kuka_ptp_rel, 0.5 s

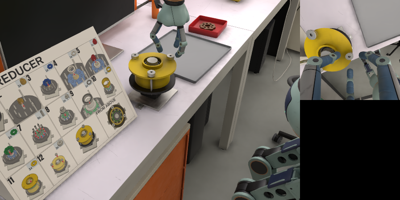R joints -15 20 111 -4 39 165, 420 119 163, 1 0 -100, -84 -54 -1, 53, tips 0 -35 147, 30 17 147, -30 17 147. Torso joints 253. Base. Camera -3 918 657, 42 -67 -61, -85 -53 0

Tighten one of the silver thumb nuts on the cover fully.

PTP_REL {A1 -0.66, A2 -13.20, A3 9.46, A4 -0.10, A5 4.02, A6 0.57}
GRIP(59.5)
